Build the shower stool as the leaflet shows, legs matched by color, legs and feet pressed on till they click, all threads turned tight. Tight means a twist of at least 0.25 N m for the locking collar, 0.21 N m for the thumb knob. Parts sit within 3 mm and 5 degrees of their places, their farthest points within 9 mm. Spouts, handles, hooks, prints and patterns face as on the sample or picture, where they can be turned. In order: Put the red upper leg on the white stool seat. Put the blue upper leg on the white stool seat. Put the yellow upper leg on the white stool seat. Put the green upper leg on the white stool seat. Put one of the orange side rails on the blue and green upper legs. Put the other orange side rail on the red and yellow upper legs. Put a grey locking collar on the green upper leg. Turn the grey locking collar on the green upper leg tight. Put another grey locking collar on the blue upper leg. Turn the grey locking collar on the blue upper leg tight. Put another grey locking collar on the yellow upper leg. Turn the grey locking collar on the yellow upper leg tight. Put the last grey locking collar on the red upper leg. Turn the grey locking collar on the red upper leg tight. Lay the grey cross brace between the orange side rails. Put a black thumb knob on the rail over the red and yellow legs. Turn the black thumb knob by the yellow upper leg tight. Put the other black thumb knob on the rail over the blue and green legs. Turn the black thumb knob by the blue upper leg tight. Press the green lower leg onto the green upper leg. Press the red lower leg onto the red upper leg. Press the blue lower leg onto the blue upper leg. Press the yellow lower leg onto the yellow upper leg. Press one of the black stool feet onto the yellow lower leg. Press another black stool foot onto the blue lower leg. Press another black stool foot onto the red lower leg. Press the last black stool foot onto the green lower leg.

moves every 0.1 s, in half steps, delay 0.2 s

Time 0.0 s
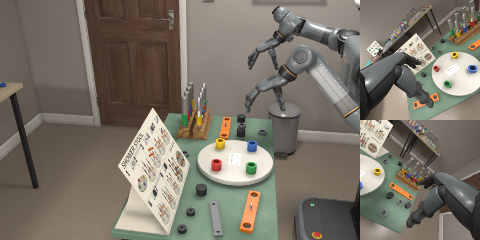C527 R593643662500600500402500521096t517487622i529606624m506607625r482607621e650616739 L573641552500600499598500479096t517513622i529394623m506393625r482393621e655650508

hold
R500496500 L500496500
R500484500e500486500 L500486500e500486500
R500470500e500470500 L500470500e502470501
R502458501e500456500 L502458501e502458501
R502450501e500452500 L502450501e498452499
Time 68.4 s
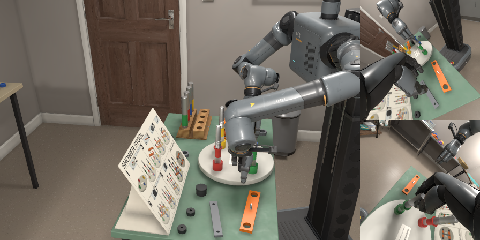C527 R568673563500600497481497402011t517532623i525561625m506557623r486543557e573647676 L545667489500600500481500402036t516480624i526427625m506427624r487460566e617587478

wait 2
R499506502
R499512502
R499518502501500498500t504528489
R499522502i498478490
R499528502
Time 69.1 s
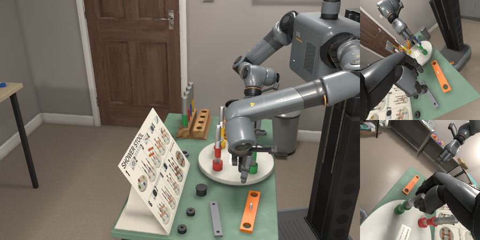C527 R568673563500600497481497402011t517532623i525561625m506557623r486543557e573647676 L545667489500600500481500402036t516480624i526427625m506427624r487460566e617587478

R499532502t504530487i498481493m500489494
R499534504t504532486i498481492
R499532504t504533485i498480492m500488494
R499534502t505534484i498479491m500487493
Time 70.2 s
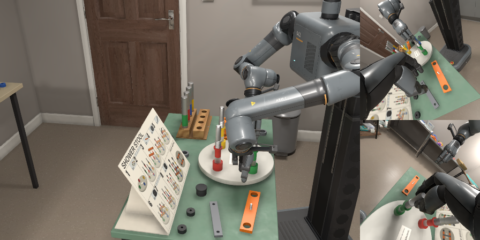C527 R568674562500600495481495402010t516533622i525561625m506558623r486543557e574647676 L546667489500600500481500402036t516480624i526427625m506427624r487460566e617587478

R499502502t505533485i498480492m500488494
R499496502502500499500
Rt504531486
R500496500t504530487i498481492m500489494
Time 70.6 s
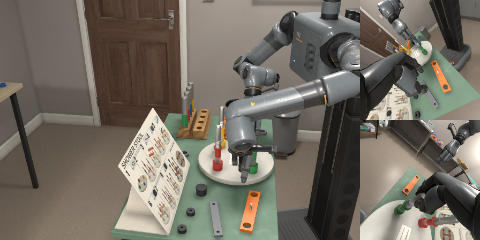C527 R568673563501600496481496402011t516532622i525561625m506558623r486543557e574647676 L545667489500600500481500402036t516480624i526427625m506427624r487460566e617587478

R500496500
Rt504529488
Rt502520493i499488496m500493496
R500498500t501505499i500497499m500498499
Rt500499500i500501500m500501500
R500500500i500501500m500502500
Rt500499500i500502500m500502500
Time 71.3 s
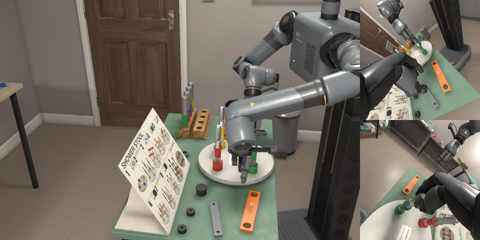C527 R568673563501600497481497402012t516531623i525562625m506558623r486543557e574647676 L545667489500600500481500402036t516480624i526427625m506427624r487460566e617587478

Rt500499500i500502500m500503500
R500492500t500494500i501507500m500508501r500499502
R500468500t500487500i501511500m500513501r500499505
R496448505t500485500i501514499m500517500r500499505
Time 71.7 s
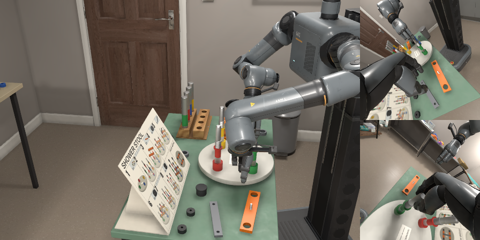C527 R568673563501600497481497402018t516528623i525565625m506561624r486543557e574647676 L545667489500600500481500402036t516480624i526427625m506427624r487460566e617587478

R481438521500496500500t500486500i501513499m500516500r500499505
R462438541500494500500t500492500r500499505
R445458563502486499500r500499504
R432478578502478499500
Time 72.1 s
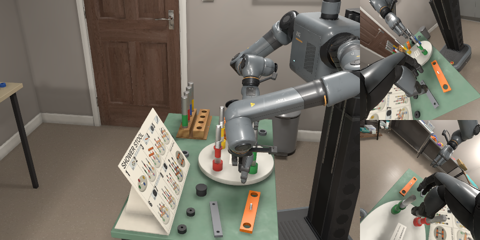C527 R565661566501600496483497402052t516512623i527581625m506581624r487541563e570644676 L545667489500600500481500402036t516480624i526427625m506427624r487460566e617587478

R427492582500470500500
R427496580500466500500
R427498580502464501500
R433498584502462501500
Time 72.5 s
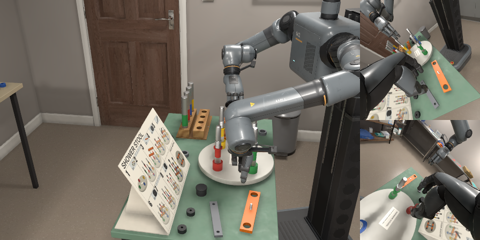C527 R550657582501600497501497400057t516510623i527583624m506583624r487541566e569634689 L545667489500600500481500402036t516480624i526427625m506427624r487460566e617587478

R441498591502462499500
R453500599502462499500
R470500604502462501500
R488502607502460501500
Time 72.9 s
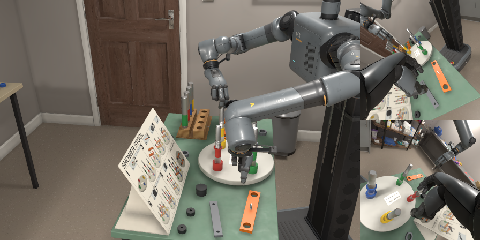C527 R536657601502600499528498404057t516510623i527583624m506583624r487541566e570626699 L545667489500600500481500402036t516480624i526427625m506427624r487460566e617587478

R509502607502460499500
R524502606502462499500
R537504603502462501500
R544510601502462501500
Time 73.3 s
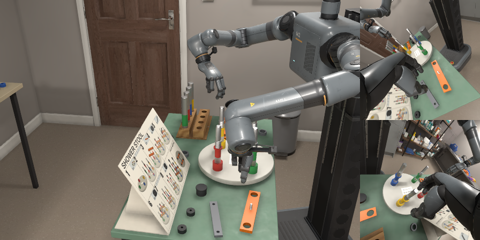C527 R534657624501600499554498416057t516510623i527583624m506583624r487541566e575621707 L545667489500600500481500402036t516480624i526427625m506427624r487460566e617587478

R548522596502462499500
R547538592504460499500
R544558582504460499500
R537576572502462499500
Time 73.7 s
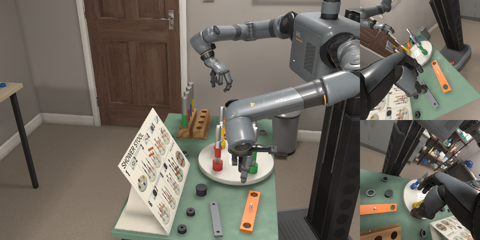C527 R543660646500600499576499435057t516510623i527583624m506583624r487541566e585616717 L545667489500600500481500402036t516480624i526427625m506427624r487460566e617587478

R531590557502462499500
R522598544502462501500
R517604532502464501500
R512604522502468501500
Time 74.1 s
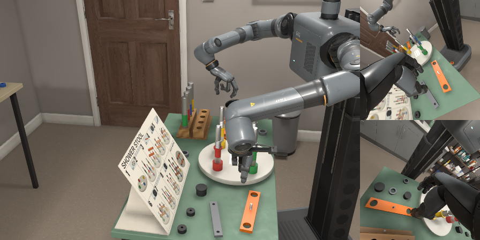C527 R550676660501600500591499459057t516510623i527583624m506583624r487541566e593616721 L545667489500600500481500402036t516480624i526427625m506427624r487460566e617587478

R509600513502476501500
R506588508501486502500
R503568505499492502500
R501546502
